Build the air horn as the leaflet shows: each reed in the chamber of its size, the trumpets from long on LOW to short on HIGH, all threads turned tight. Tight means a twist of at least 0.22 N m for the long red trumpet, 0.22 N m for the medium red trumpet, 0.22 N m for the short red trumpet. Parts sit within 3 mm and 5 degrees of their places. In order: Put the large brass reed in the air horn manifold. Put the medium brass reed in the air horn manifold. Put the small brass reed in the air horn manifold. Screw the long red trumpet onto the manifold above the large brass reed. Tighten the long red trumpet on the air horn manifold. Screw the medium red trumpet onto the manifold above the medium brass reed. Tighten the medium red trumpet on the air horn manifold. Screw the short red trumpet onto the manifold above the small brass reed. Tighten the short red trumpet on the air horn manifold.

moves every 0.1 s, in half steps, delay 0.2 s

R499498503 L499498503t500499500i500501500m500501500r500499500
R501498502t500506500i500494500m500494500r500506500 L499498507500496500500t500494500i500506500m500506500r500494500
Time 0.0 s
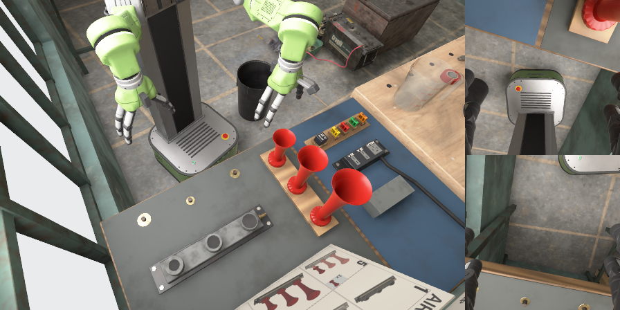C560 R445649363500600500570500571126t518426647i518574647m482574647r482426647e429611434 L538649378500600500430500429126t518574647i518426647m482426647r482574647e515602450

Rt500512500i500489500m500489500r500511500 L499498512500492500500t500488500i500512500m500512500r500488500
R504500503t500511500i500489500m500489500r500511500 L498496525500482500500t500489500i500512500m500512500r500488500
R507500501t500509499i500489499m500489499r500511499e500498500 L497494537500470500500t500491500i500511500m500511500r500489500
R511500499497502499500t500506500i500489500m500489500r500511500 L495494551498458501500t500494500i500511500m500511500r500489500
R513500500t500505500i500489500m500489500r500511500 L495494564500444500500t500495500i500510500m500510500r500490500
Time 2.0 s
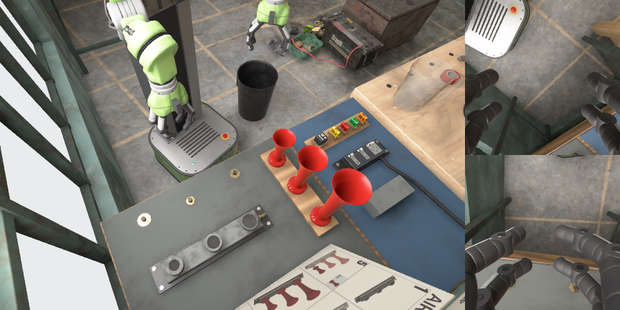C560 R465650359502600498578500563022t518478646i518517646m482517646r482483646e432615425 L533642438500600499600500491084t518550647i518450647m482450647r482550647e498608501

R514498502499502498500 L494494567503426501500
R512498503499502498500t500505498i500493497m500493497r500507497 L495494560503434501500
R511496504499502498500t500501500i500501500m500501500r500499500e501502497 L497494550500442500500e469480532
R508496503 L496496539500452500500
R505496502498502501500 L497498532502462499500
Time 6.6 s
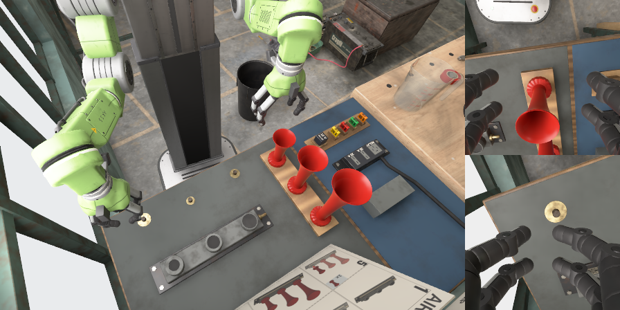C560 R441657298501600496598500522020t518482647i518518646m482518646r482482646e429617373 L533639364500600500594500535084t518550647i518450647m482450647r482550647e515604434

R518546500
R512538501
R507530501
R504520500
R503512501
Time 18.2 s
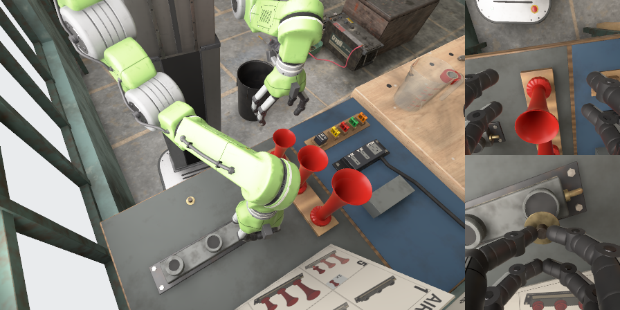C560 R517658290501600496598500522007t518489646i518512647m482506644r482494644e462609345 L534639364500600500594500535084t518550647i518450647m482450647r482550647e515604434

Rt500506497i500491496m500497498r500503498
Rt500505498i500492497m500498499r500502499
hold
R496498500t500507497i500490496m500496498r500504498
Rr500505498
hold
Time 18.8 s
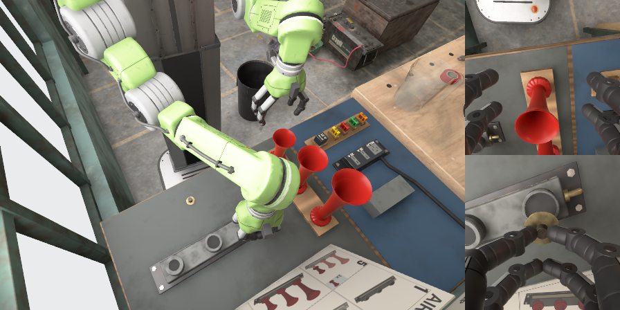C560 R517658290501600496598500522007t518488646i518512646m482507644r482493644e461610346 L534639364500600500594500535084t518550647i518450647m482450647r482550647e515604434

Ri500489496
Ri500489495m500495498r500505498
R499500503
R498502505
R497508508t500508497
R497514512
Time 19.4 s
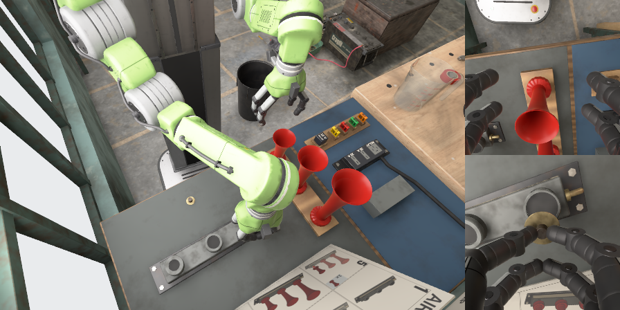C560 R516658290501600496598500522007t518489646i518511646m482506644r482494644e461610346 L534639364500600500594500535084t518550647i518450647m482450647r482550647e515604434

R496518515
R494520516
R496520511
R498520505
R497514504
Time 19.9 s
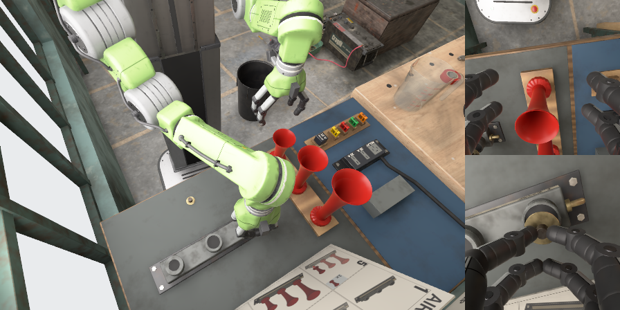C560 R516663293501600496598500522007t518489646i518512646m482506644r482494644e460612348 L534639364500600500594500535084t518550647i518450647m482450647r482550647e515604434

R497508504
R498506505
R500504504t500508497i500491497
R501504502
R499504498
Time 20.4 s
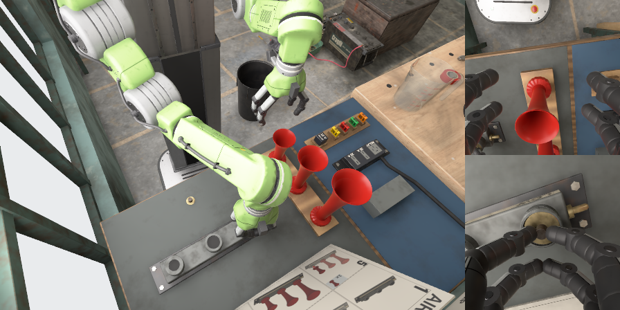C560 R516665294501600496598500522007t518488647i518511645m482506644r482494644e459612349 L534639364500600500594500535084t518550647i518450647m482450647r482550647e515604434

R497504499
R495504503
hold
R498502505
Rt500506497m500496499r500503499
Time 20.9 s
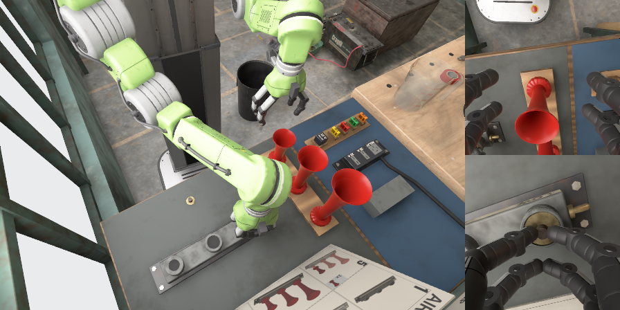C560 R516665294501600496598500522007t518489646i518512646m482506644r482494644e459613348 L534639364500600500594500535084t518550647i518450647m482450647r482550647e515604434

R499502503i500491497m500497499
Rt500503498i500495498m500498499r500502499
Rt500500501i500500501m500500499r500501500
Rt500499500i500501500m500501500r500499500
Rt500499500i500502500m500502500r500498500
Rt500498500i500503500m500502500r500497500
Rt500497500i500504500m500503500r500497500
Rt500496500i500505500m500503500r500497500
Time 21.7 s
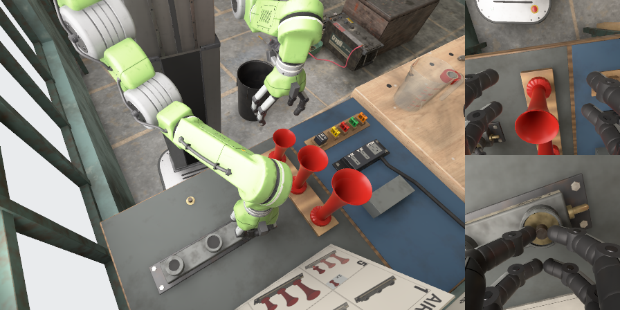C560 R516665294501600496598500522010t518487646i518513646m482508644r482492644e459612348 L534639364500600500594500535084t518550647i518450647m482450647r482550647e515604434

Rt500495500i500505500
Rt500496501i500505501
Rt500497501
Rt500497501
hold
R496498502t500497501i500504502
R496496502
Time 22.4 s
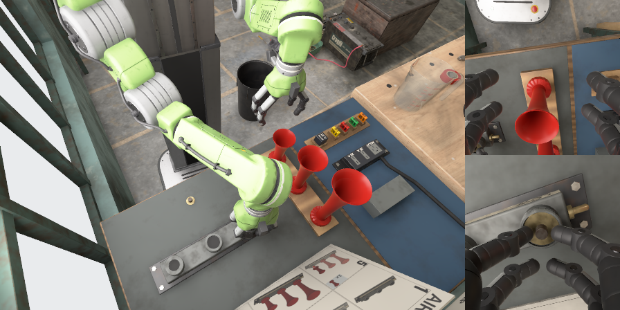C560 R516665294501600496598500522016t518484646i518516646m482511644r482489644e459612348 L534639364500600500594500535084t518550647i518450647m482450647r482550647e515604434

R498490501
R498482501i500503501
R499476503t500499501i500499500m500501501r500499501
R499474503t500501500i500498499m500503501r500497501
R498476501t500502500m500504502r500496502
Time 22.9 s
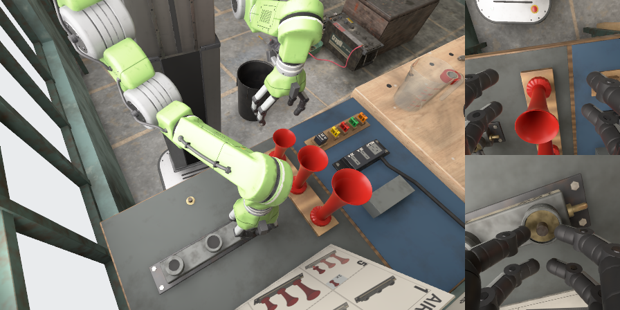C560 R516662294501600496598500522022t518481647i518520647m482511644r482489645e459612348 L534639364500600500594500535084t518550647i518450647m482450647r482550647e515604434

R498482501m500504501r500496501
R498490501i500499500m500503501r500497501
hold
hold
Rr500499500
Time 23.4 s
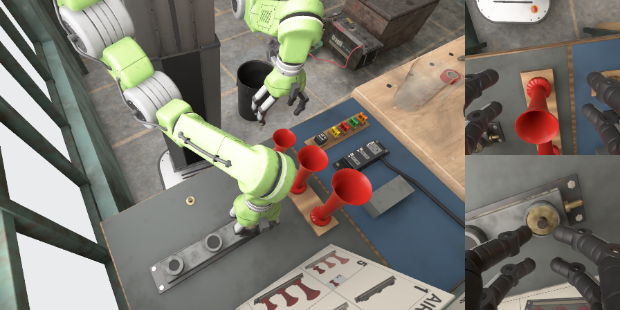C560 R516659294501600496598500522018t518483647i518517647m482516646r482484646e460611348 L534639364500600500594500535084t518550647i518450647m482450647r482550647e515604434

hold
R498498505t500499500i500501500m500502500r500498500
R496496511
R494494520
R491492533
R488496550
R484500565
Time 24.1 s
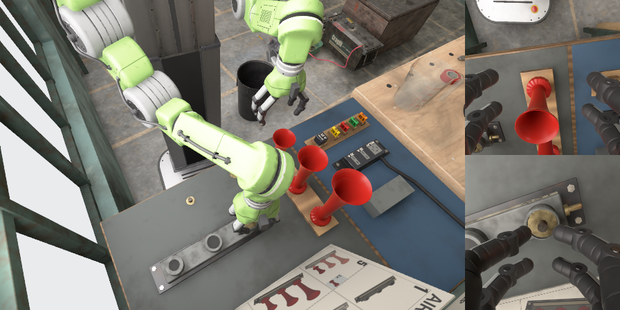C560 R515658297501600496598500522019t518482647i518518647m482518646r482482646e458612351 L534639364500600500594500535084t518550647i518450647m482450647r482550647e515604434

R481506577
R480514584
R480520584
R483524577
R485526567
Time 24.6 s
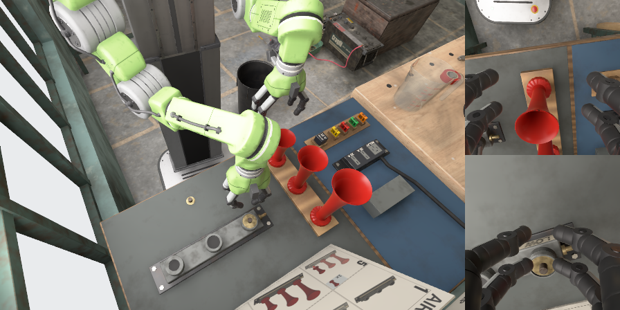C560 R511660316501600496598500522020t518482647i518518647m482518646r482482646e449618363 L534639364500600500594500535084t518550647i518450647m482450647r482550647e515604434

R486526555
R490524544
R493522532
R495518522
R495514513
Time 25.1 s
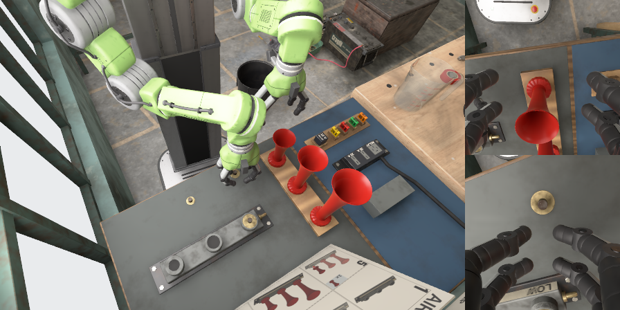C560 R508666331501600496598500522020t518482647i518518647m482518646r482482646e441622370 L534639364500600500594500535084t518550647i518450647m482450647r482550647e515604434

R496508506
hold
hold
hold
R499504503
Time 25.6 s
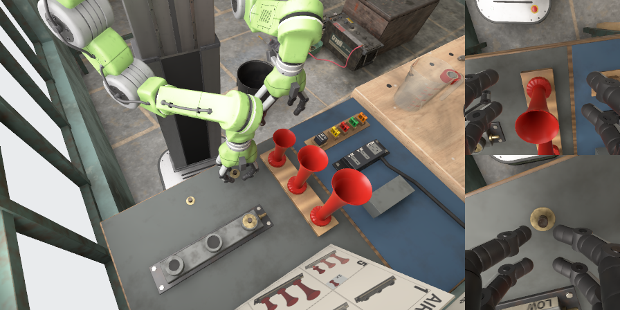C560 R507669333501600496598500522020t518482647i518518647m482518646r482482646e440622371 L534639364500600500594500535084t518550647i518450647m482450647r482550647e515604434

R501508502
R501516502
R501522502t500503500i500497500m500498500r500502500
R501524502t500506500i500495500m500496500r500504500
R500522500i500495500r500504500
R498514501t500504500i500495500m500496500r500504500
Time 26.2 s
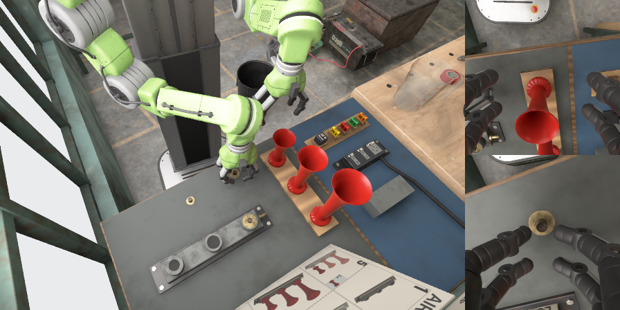C560 R507673333501600496598500522017t518484647i518517647m482517646r482483646e440623371 L534639364500600500594500535084t518550647i518450647m482450647r482550647e515604434

R498508501t500501500m500496500r500504500
R498504501t500504498i500494497m500496498r500505498
Rt500509496i500488495m500491496r500510496
Rt500511495i500485493m500488494r500512494
hold
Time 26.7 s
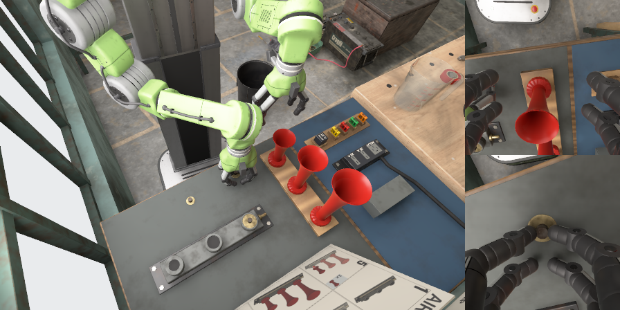C560 R507676333501600496598500522008t518488647i518513646m482511645r482489645e440623371 L534639364500600500594500535084t518550647i518450647m482450647r482550647e515604434

R498494501t500510495i500485493
R497486499m500493497r500507497
R497474493i500485493
R495468485
R491464467500502500500
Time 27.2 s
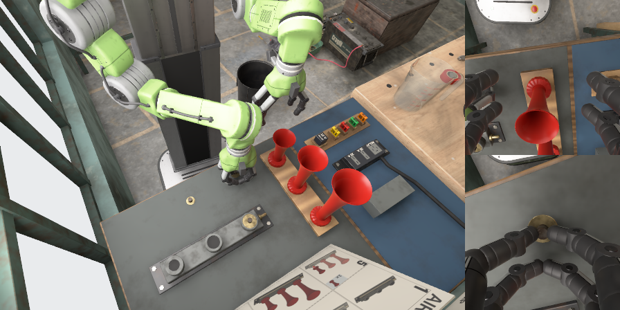C560 R507674333501600496598500522006t518489646i518512646m482506643r482494643e440623371 L534639364500600500594500535084t518550647i518450647m482450647r482550647e515604434

R484464448
R480466430
R476466416
R475468408
R476470405
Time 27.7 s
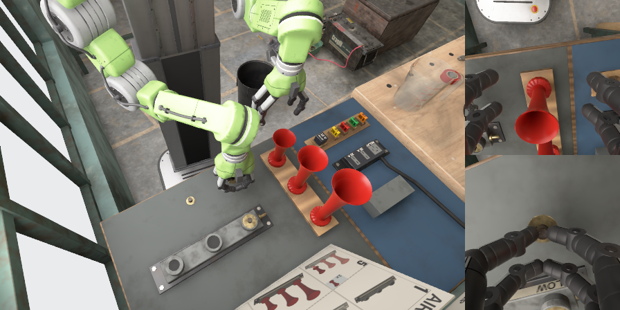C560 R504665320501600496598499521006t518489646i518512646m482506643r482494643e444620365 L534639364500600500594500535084t518550647i518450647m482450647r482550647e515604434

R475476408
R475478410
R479482417
R481486427
R483490440
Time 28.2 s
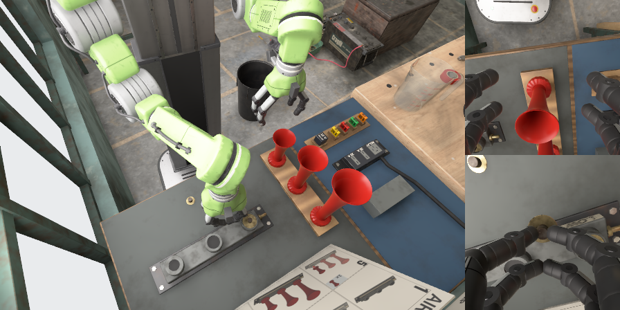C560 R498658295501600497598500521006t518489646i518512646m482506643r482494643e449615352 L534639364500600500594500535084t518550647i518450647m482450647r482550647e515604434

R487492449
R489498459
R490502469
R493502481
R496502491
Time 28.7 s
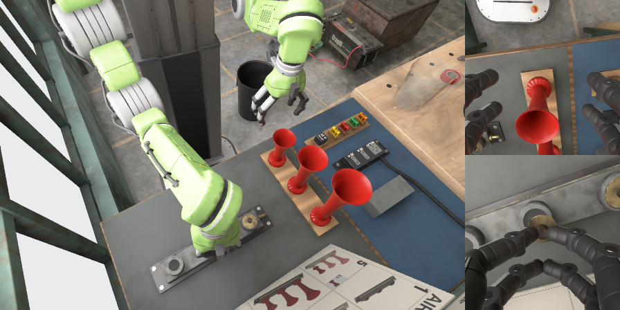C560 R494657280501600497598500521006t518489646i518512646m482506643r482494643e451612343 L534639364500600500594500535084t518550647i518450647m482450647r482550647e515604434

R498502496
hold
hold
hold
hold
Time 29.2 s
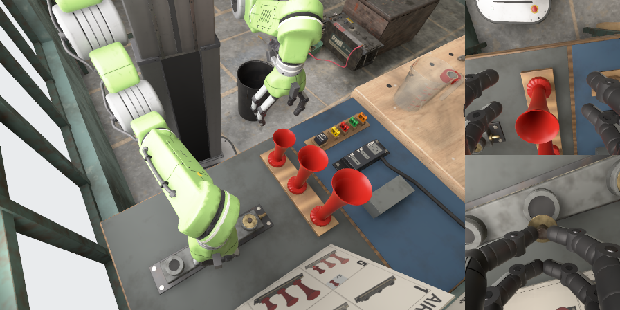C560 R494658277501600496598500521006t518489646i518512646m482506643r482494643e451611343 L534639364500600500594500535084t518550647i518450647m482450647r482550647e515604434

R497500504
R498504505
R498510510
R495516513
R493520514
R495522513
R498520510
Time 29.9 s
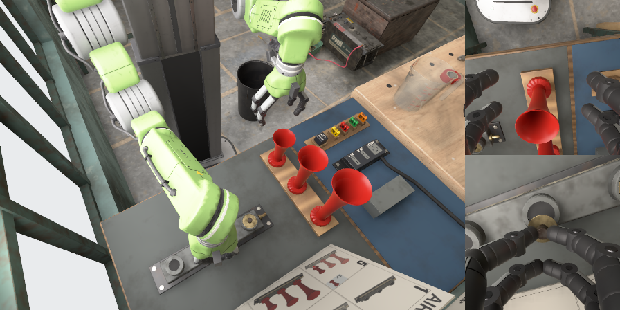C560 R493661279501600496598500521006t518489646i518512646m482506643r482494643e450613345 L534639364500600500594500535084t518550647i518450647m482450647r482550647e515604434

R500516504
R499512503
R497506504
R499504503
R503502501
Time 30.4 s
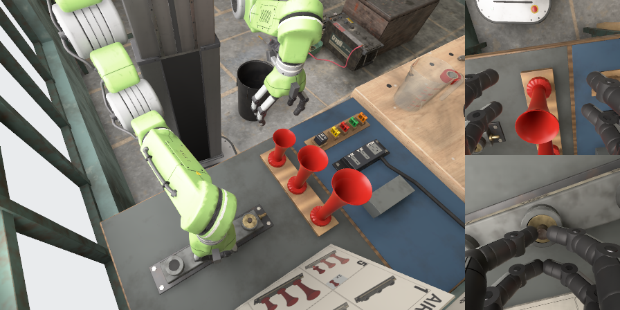C560 R493665281501600496598500521006t518489646i518511645m482506643r482494643e450614346 L534639364500600500594500535084t518550647i518450647m482450647r482550647e515604434

R502500499
R497500499
R496500500
R495500503
R497500504
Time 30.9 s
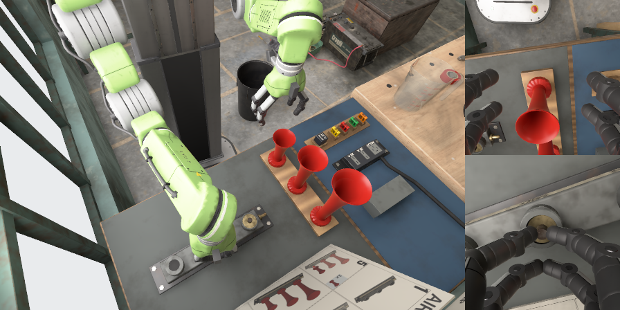C560 R493666280501600496598500521006t518489646i518511645m482506643r482494643e450614346 L533639364500600500594500535084t518550647i518450647m482450647r482550647e515604434

R500500504
hold
R500500500t500508497i500489496m500495498r500505498
Rt500503499i500496499m500498499r500502499
Rt500499500i500501500m500501500r500499500
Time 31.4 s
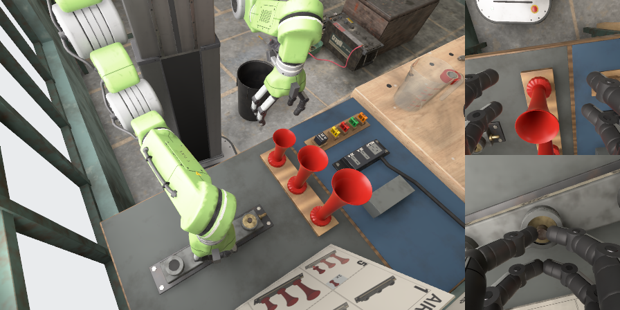C560 R493666281501600496598500521006t518489646i518511645m482506643r482494643e450614346 L533639364500600500594500535084t518550647i518450647m482450647r482550647e515604434

Rt500498500m500501500r500499500
Rt500498500i500502500m500502500r500498500
Rt500498500i500502500r500498500
Rt500498500
Rt500497500i500502500m500501500
Ri500502500
Rt500497501i500503500
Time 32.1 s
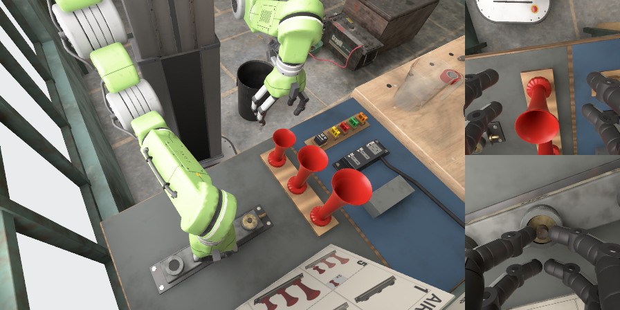C560 R493666281501600496598500521010t518487645i518513645m482509643r482491644e450614346 L534639364500600500594500535084t518550647i518450647m482450647r482550647e515604434

hold
R496496502t500497502
R496492502t500496502i500502501
R498486501i500500501
R499478503i500499500r500499500
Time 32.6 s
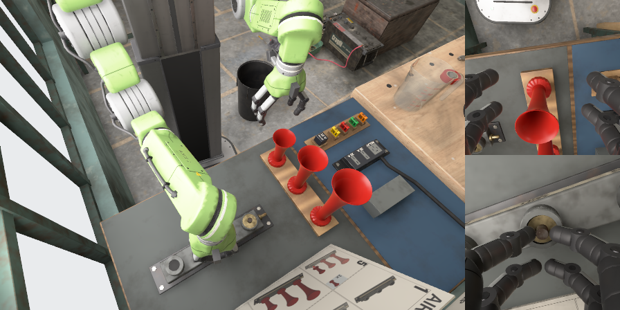C560 R493665281501600496598500521013t518486645i518516645m482509643r482491644e450614346 L534639364500600500594500535084t518550647i518450647m482450647r482550647e515604434

R499474503t500500499i500499501m500504502r500496502
R501474502t500500499i500500501m500505502r500494502
R501480502i500501501m500506503r500494503
R498486501t500500501
Ri500501500m500503501r500497501
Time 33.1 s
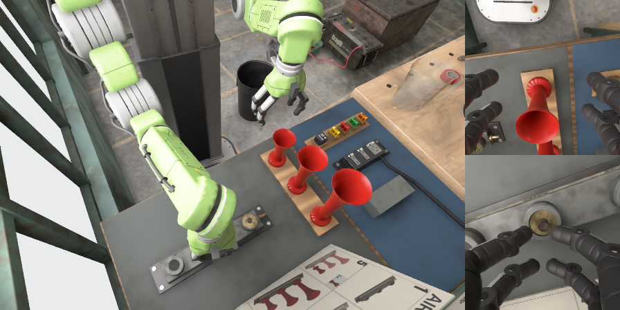C560 R493660281501600496598500521016t518483646i518516646m482513645r482487645e450613345 L534639364500600500594500535084t518550647i518450647m482450647r482550647e515604434

hold
hold
hold
R497496508500498500500t500499500i500501500m500502500r500499500
R492492517
R487490533i500501500r500499500
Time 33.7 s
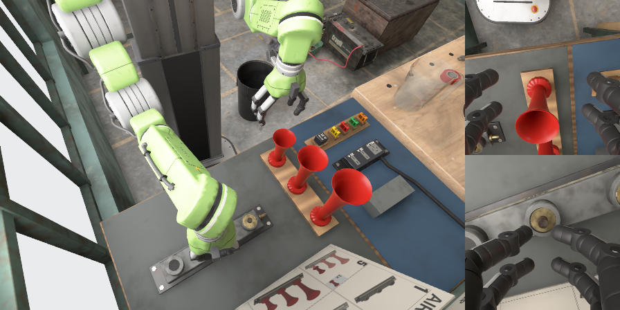C560 R493659281501600496598500521017t518483647i518517647m482517646r482483647e450613346 L534639364500600500594500535084t518550647i518450647m482450647r482550647e515604434

R479490545500498500500
R467498562
R460508574
R457518578
R457526573
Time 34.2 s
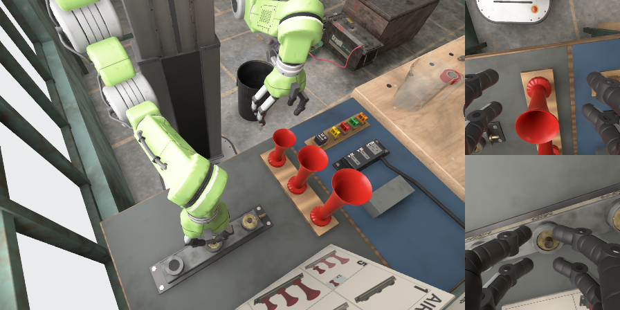C560 R487657292501600496597500523019t518482647i518518647m482518646r482482647e443617357 L534639364500600500594500535084t518550647i518450647m482450647r482550647e515604434

R462532564
R468534550
R478532537500502500500
R484528527
R489520519
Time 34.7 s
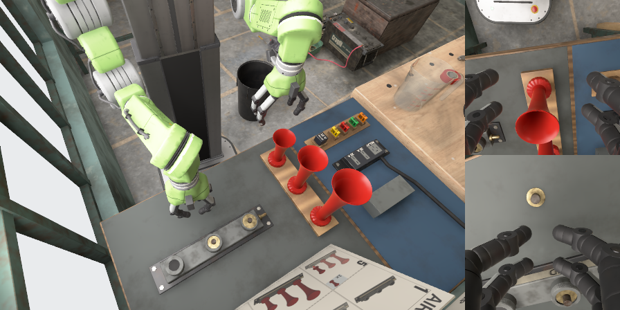C560 R477665308501600496597500523019t518482647i518518647m482518646r482482647e432622372 L533639364500600500594500535084t518550647i518450647m482450647r482550647e515604434

R493512510
R497506504
hold
R500500500
hold
